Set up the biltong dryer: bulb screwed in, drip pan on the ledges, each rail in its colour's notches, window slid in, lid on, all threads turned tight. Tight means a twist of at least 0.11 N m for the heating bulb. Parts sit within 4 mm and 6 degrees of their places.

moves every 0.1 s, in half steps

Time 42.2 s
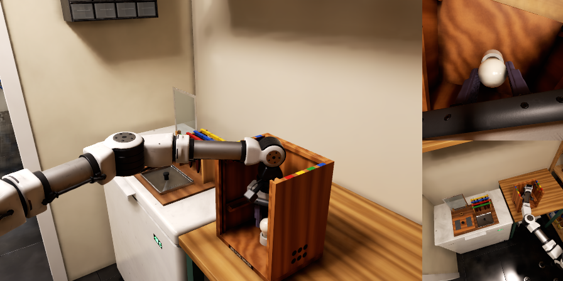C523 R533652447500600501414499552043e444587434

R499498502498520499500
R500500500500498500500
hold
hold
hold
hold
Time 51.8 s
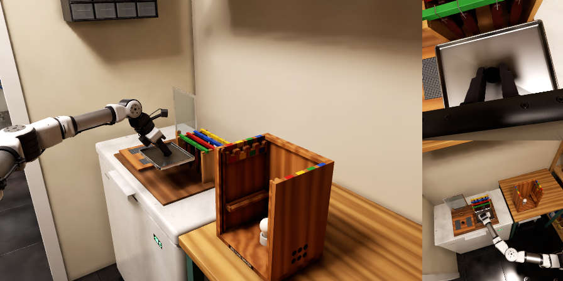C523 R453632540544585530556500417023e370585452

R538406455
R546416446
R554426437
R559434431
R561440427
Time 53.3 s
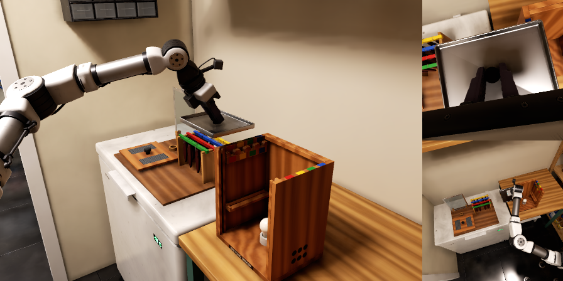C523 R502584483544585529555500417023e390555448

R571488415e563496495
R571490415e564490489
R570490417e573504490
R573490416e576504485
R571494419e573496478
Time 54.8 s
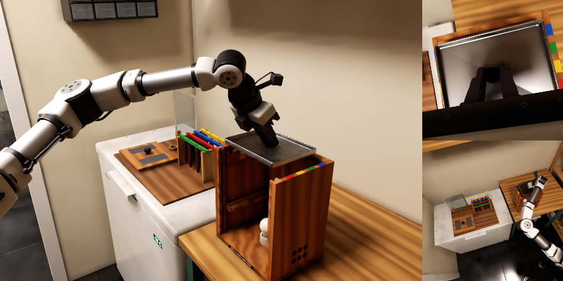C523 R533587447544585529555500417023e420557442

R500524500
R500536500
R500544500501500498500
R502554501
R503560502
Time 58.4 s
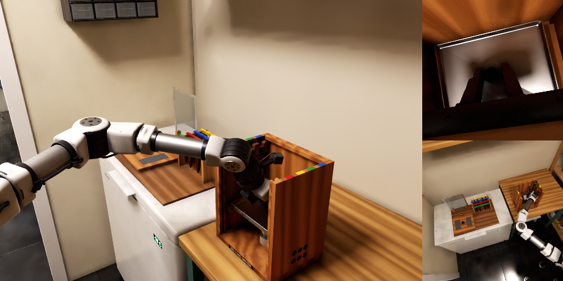C523 R537638450545584530555500416036e421581447

hold
R500498500
R500486500
R500472500
R500452500
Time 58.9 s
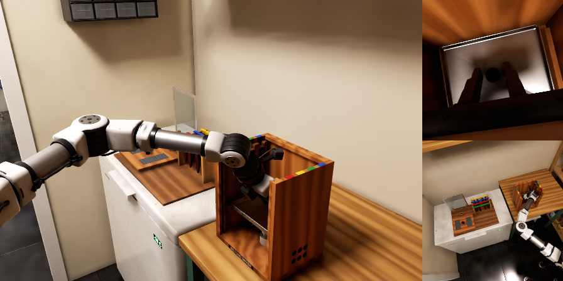C523 R537634450545584529555500416036e421579447

R500434500
R500416500
R500406500
R500402500
R500402500
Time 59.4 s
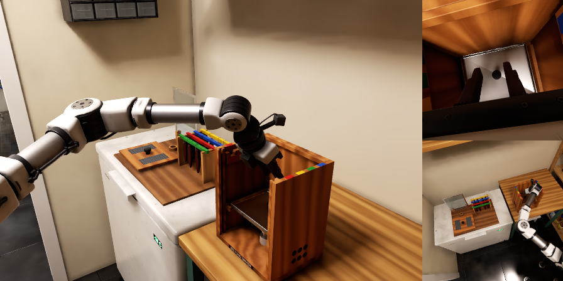C523 R537610450545584530555500416036e421568445

R502404501
R502408501
R500418500
R500432500
R500452500
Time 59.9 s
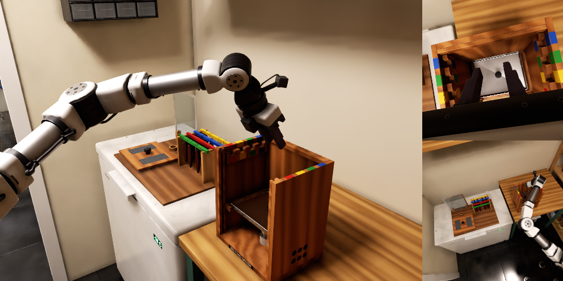C523 R537587450545584530555500416036e422558441

R500470500
R500486500
hold
hold
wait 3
B503502499
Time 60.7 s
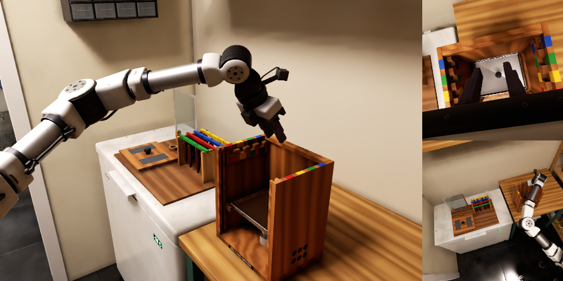C523 R537585450545584530555500416036e423556440

B507506498
B511511496
B516515495
B520519494
B524523493
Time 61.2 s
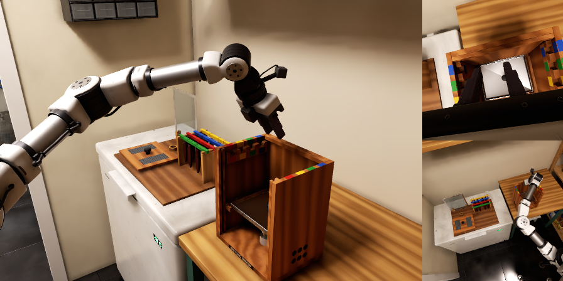C523 R538585457546584529554500416036e423556449

B528526491
B531529490
B534532489
B538535489
B540538488
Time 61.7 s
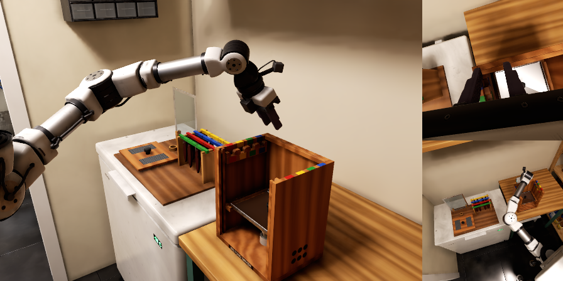C523 R539585475547584527550500413036e425556470

B542539487
B544540486
B546542486
B546543485
B546543485
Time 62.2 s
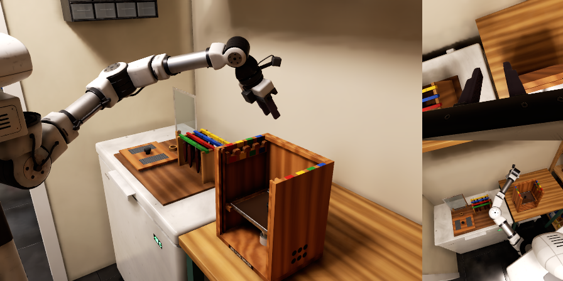C523 R543585498548584524545500411036e428556499

B546543486
B546543486
B545542486
B544540486
B542538487
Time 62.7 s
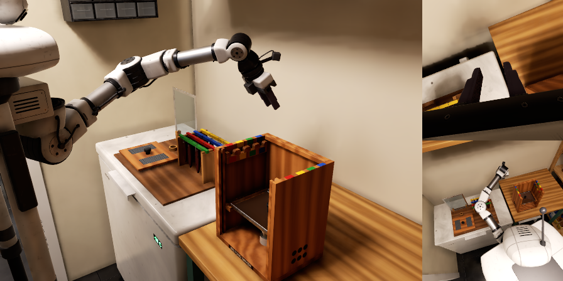C523 R547585521549584522540500409036e433556528

B540537488
B537535489
B534532489
B531528490
B527525491
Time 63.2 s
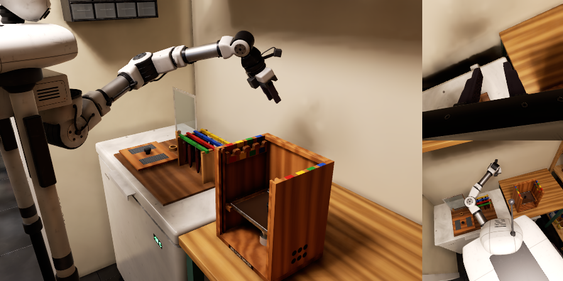C523 R552585539550584520537500407036e438556551

B523522493
B519518494
B515514495
B511510497
B506506498
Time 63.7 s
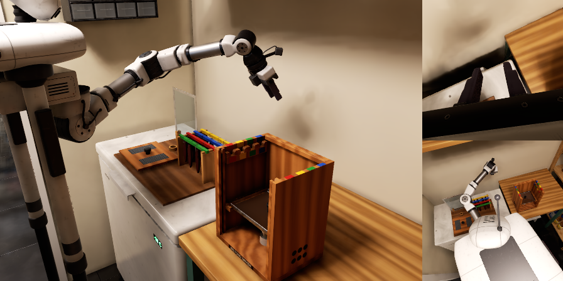C523 R554585547551584519535500406036e441556563

hold
hold
hold
hold
hold
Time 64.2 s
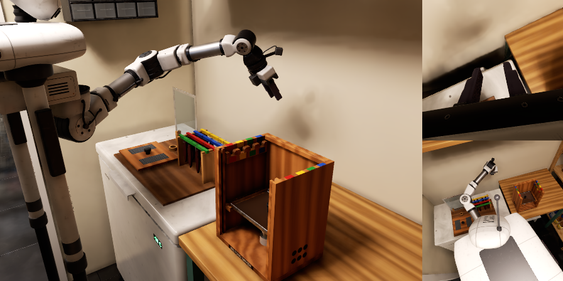C523 R554585546551584519535500406036e441556563

hold
hold
R493504502500506500490
R484508503501512503500
R473514505501518503500
R464518504501524503500
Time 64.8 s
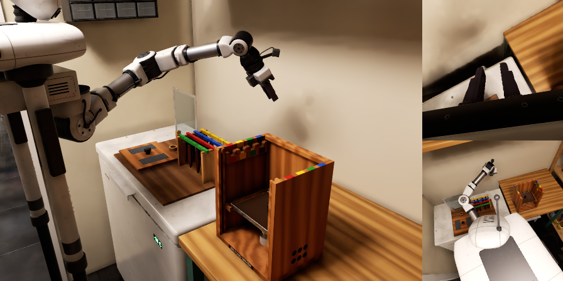C523 R551587547551585515527501404026e437558566

R456522505501530504500
R451524506502532505500
R451526506502534505500
R451526506502536507500
R450524508502536507500
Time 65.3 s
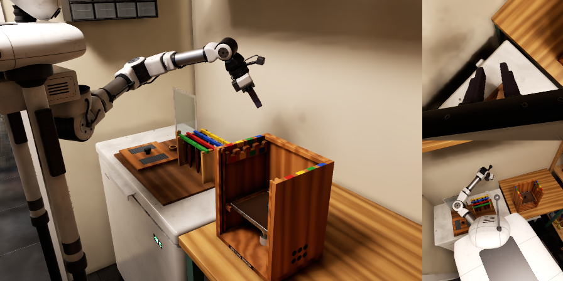C523 R538593549549587501496503400026e426564575

R450526508502534507500
R451526506502534507500
R453524507502536505500
R450524508502536505500
R450526508502534507500
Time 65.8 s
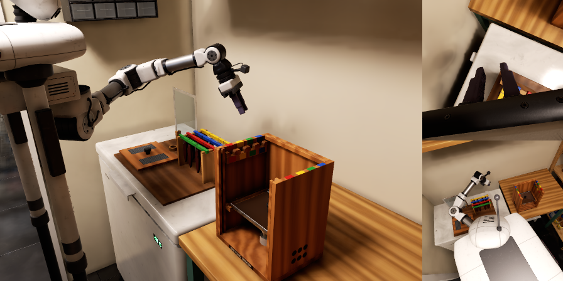C523 R524600550542590488463504407026e416572581

R450526508502534507500
R450526508502536507500
R449524507502536507500
R448524509502534505500
R448526509502534505500
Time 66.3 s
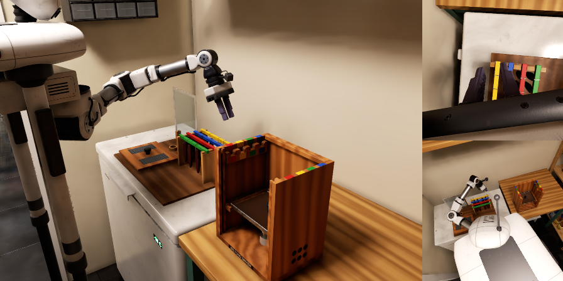C523 R510607553531592477435503424026e407579584

R448526509502534507500
R454524509500530506500
R461520507501526504500
R471516504501520503500
R480510503501512503500
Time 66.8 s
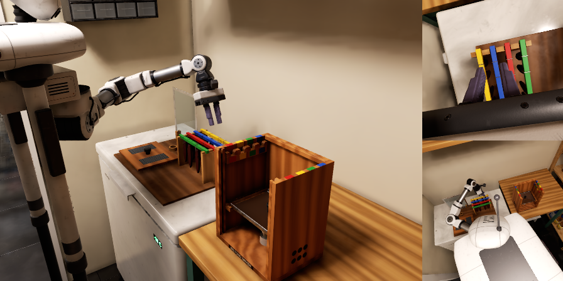C523 R499613555520594471417501444026e401584586

R489504502
hold
hold
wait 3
R501500498
hold
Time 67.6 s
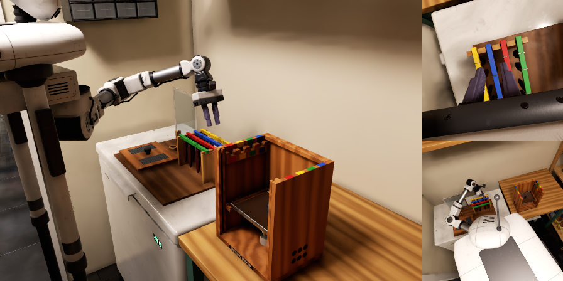C523 R497614555519594471416500445026e401584586

hold
hold
R501516503
R502534505
R504550506
R502556505500498500500
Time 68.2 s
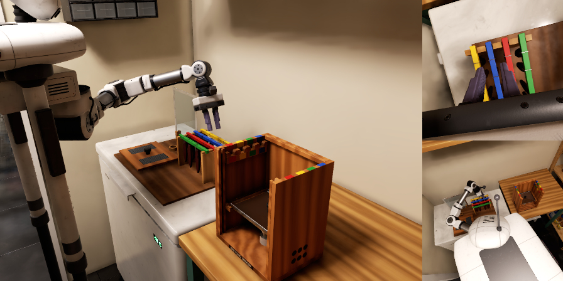C523 R498620555519594471416500445026e400587586

R502552505
R501544503
R499536502
R500530500
R500518500
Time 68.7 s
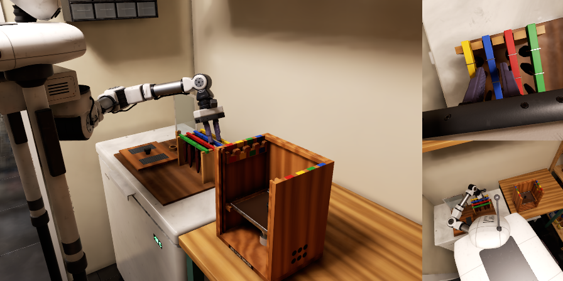C523 R498632556519594471417500445026e399593586

hold
hold
R500498500500500500474
hold
hold
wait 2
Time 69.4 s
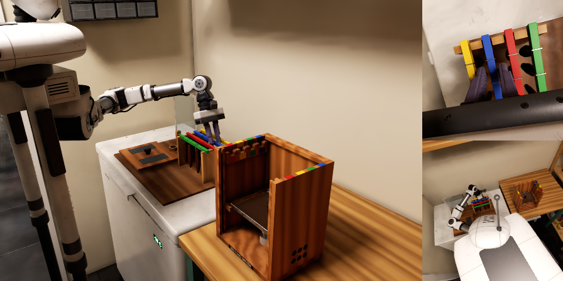C523 R498632556519594471417500445015e399593586

hold
hold
hold
R500486500
R500466500
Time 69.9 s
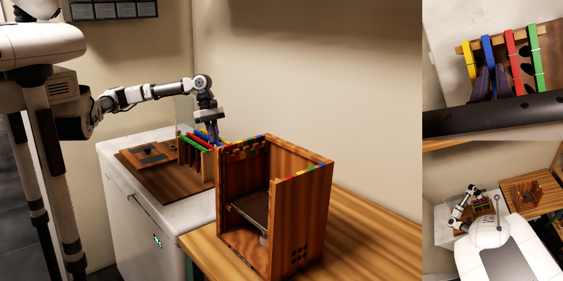C523 R498630556519594471417500445011e399593586

R500444500
R500424500
R500408500
R498398499
R499394497
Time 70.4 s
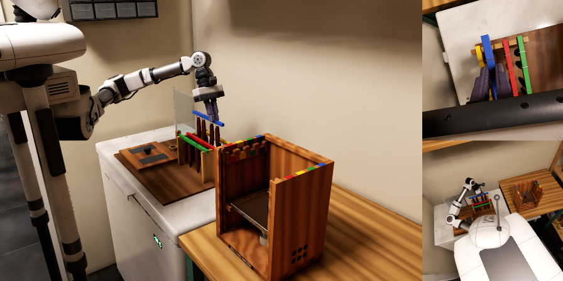C523 R498607556519594471417500445011e401581585

R503396491
R513406471
R523420447
R530436428502502501500
R536450417
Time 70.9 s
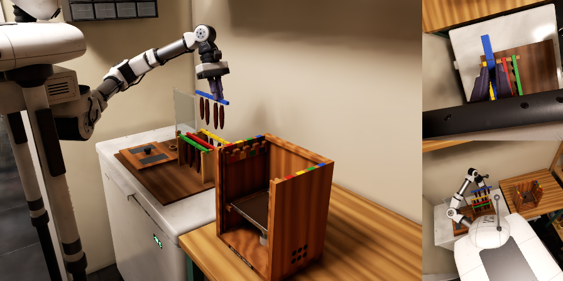C523 R504585543519594472416500445011e411567581

R540454412500500500500
R538456412
R536456411
R538456412
R540456412
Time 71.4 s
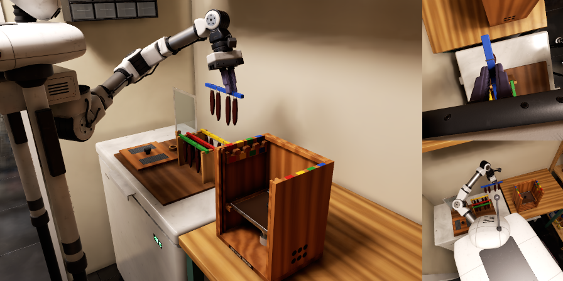C523 R514572519519594472416500445011e427556572

R538456412
R538456412
R538456412500502500500
R539460410e562478433
R541466409e570496429
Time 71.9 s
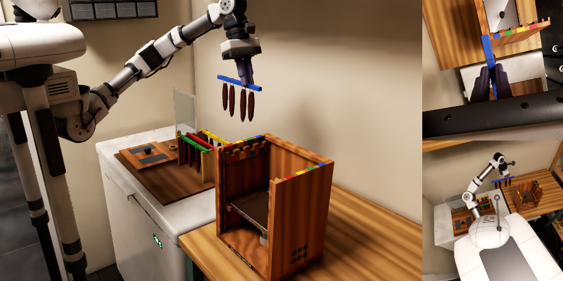C523 R525561494518594472416500446011e444547555

R542472407e567498426
R540480406
R541486404
R543488403
R543490403
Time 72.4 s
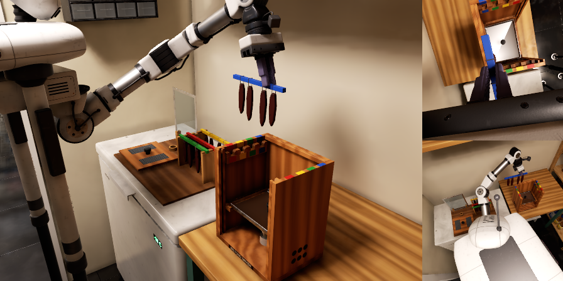C523 R537556468518594472416500446011e459544532

R543492403500500500500
R543494403
R542502407
R534532423
R526564446
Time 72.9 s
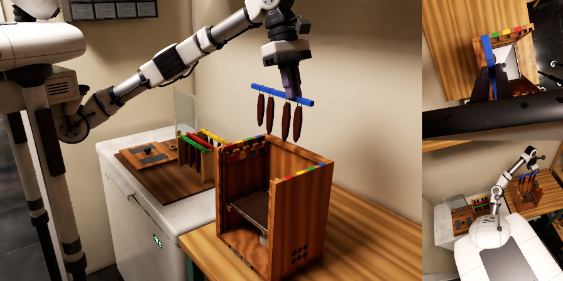C523 R547560444518594472416500446011e468544504

R517588476
R508600496
R502594505
R499578502
R499556502
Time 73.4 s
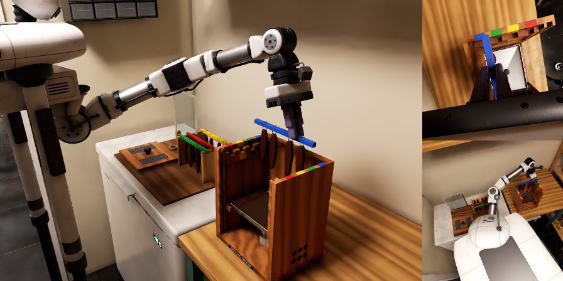C523 R549584442519594471416500446011e472556513

R499536502
R499518502
hold
hold
hold
R508506503
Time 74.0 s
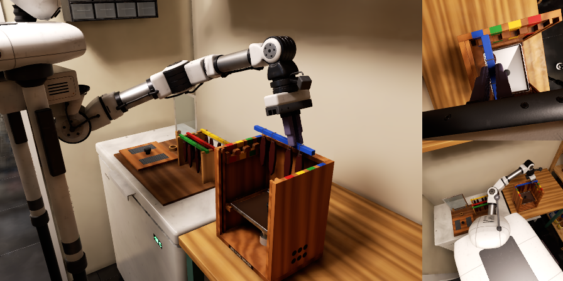C523 R549587443518594472416500446011e472558515

R516516503
R520522505
R518522504
R511522504
R504524501
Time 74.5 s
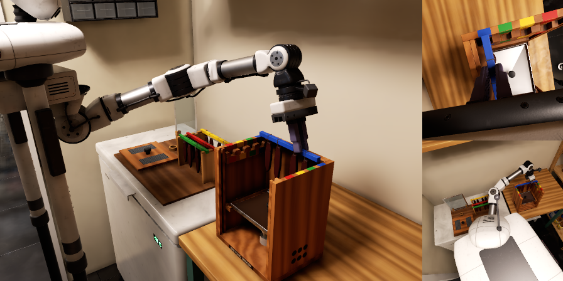C523 R553593444518594472416500446011e473561514

R500526500
R500526500
R500522500
R500516500
R500514500
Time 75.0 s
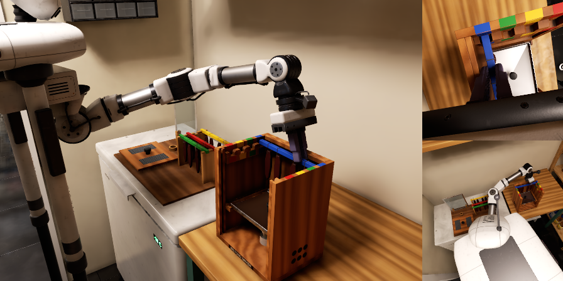C523 R553599444518594472416500446011e474564516

R500514500
hold
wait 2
R499506502501500503510
R499506502501500503504
hold
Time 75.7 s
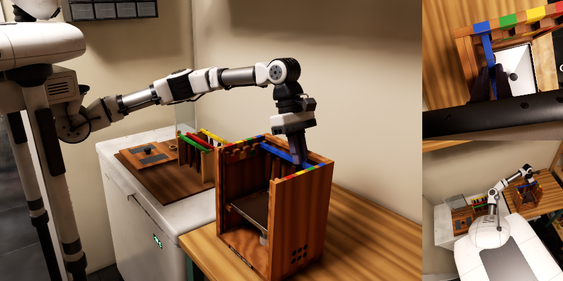C523 R553600444519594471416500446011e474565517

hold
hold
hold
R500494500
R500478500
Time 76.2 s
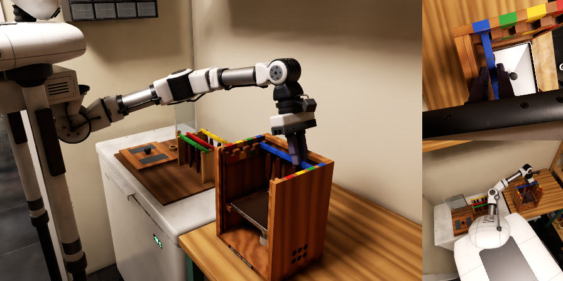C523 R553600444518594472416500446015e474565516

R500454500
R499430502
R487432519499500497500
R467452550497500497500
R452478576494500498511
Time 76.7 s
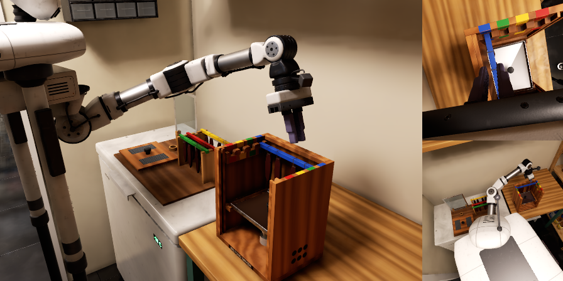C523 R550586449519594471416500446015e471558520

R444498586494500498500
R441512587495500496500
R439516589495500496500
R439516589494500498500
R441518589494500498500
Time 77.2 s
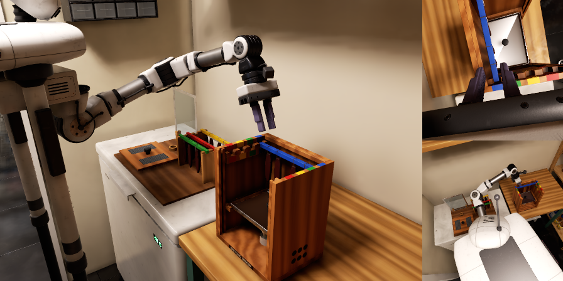C523 R534588472523591466416501446026e456560550

R441522587494500498500
R441524587494500498500
R442530585494500498500
R443532584494500498500
R444534584496500499500e419552560
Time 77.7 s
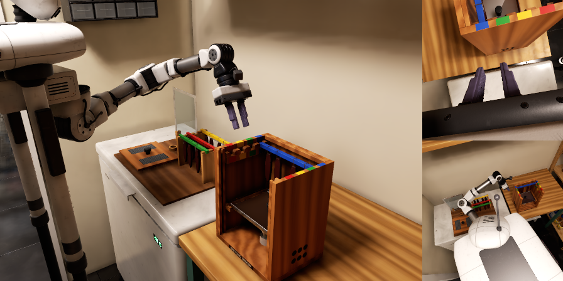C523 R518595496526589461416500445026e435570572

R444534584496500499500
R444534584494500498500
R443534584495500496500
R443534582497498497500
R445534582496498499500
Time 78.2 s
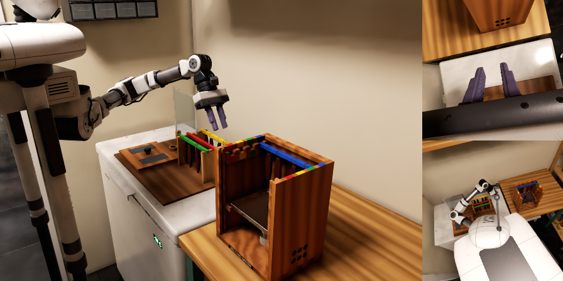C523 R502604519529586458417501445026e410585584

R445534582494500498500
R444536584494500498500
R448532579497500497500
R454528569497500497500
R463522555
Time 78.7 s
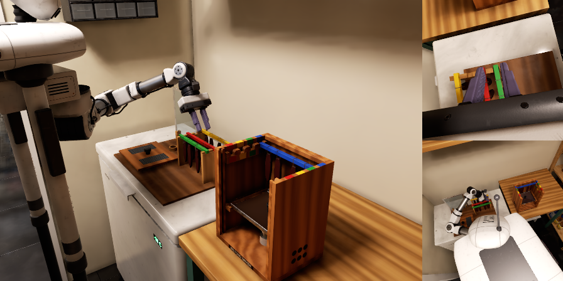C523 R488613540531583454417500444026e387598586

R475516540498500499500
R486510522
hold
hold
hold
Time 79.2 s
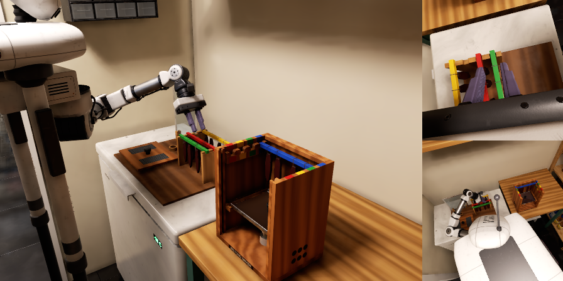C523 R484616546532582453417500444026e382601585

R500514500
R500532500
R500544500
R501550498
R501548498
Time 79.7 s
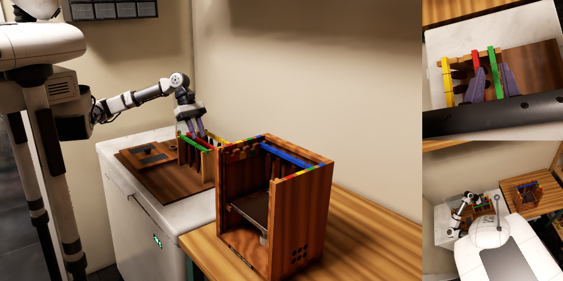C523 R484624546531582453417500445026e381606584

R500542500
R499534502
R500528500
R500516500
hold
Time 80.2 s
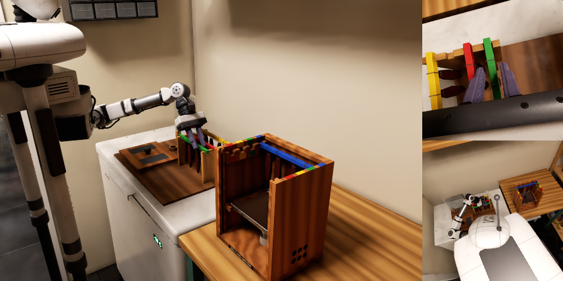C523 R484633546531582453417500445026e379610583

R500500500
R500500500500500500474
hold
hold
hold
hold
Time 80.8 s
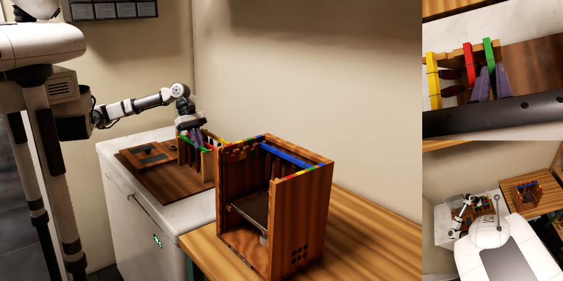C523 R484633546531582453417500444011e379610583

hold
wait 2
R500486500
R500466500
R500444500
R500426500
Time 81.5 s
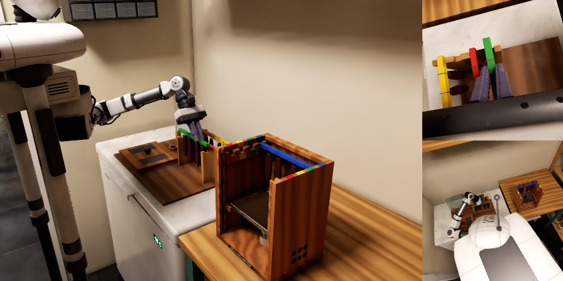C523 R484624546531582453417500444011e380607584

R500408500
R501398498
R501396496
R503398492
R514406473
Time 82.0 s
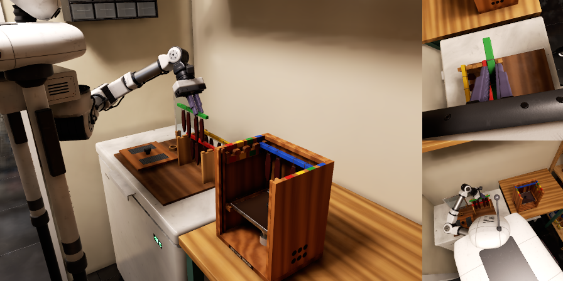C523 R485596544532582453417500444011e386591586

R528418453
R539436431500502500500
R545450421
R547456417
R549456418
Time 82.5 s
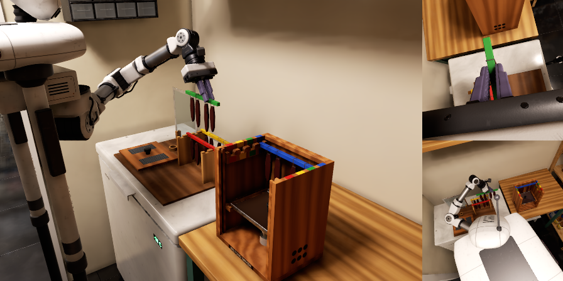C523 R496581524531583453417500445011e403575585

R549456418500500500500
R547456417
R547456417
R549456418
R549458418
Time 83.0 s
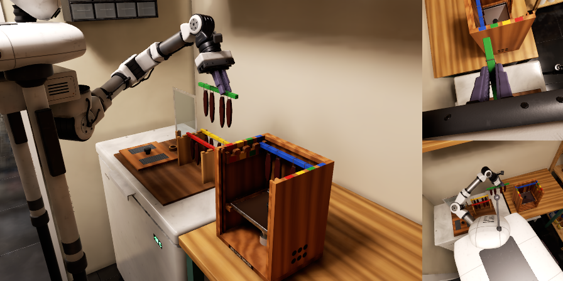C523 R510568502531583453416500445011e422561576

R549458416
R547460415500500500500
R548464413e570470440
R551472412e580494435
R552480413498500499500e577496432
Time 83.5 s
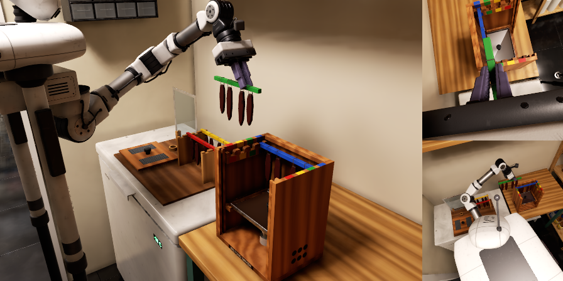C523 R523559478531583453416500445011e443553560

R553486411e568490429
R551488410e571500421
R552490408e566502415
R554494409500502500500
R552494408
